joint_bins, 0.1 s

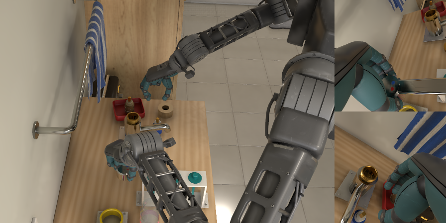R joints 37 44 -69 108 22 -57 51, 497 -125 164, 0 0 -100, 95 31 0, 38, tips 15 21 124, 24 73 126, 6 74 126, -10 40 66. L joints -1 57 -26 123 39 -54 16, 430 236 207, 0 0 -100, -88 47 0, 36, tips 15 -20 124, 24 -71 125, 6 -70 126, -10 -43 56. Torso joints 701. Base. Camera 60 919 1155, 26 -68 -68, -91 -40 5

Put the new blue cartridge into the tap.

123 124 127 120 122 134 130 100 128 128 128 128 128 128 128 128 128 128 128 128 128 128 128 128 128 128 128 54 128 128 128 128 128 128 128 128 128 128 128 128 128 128 128 128
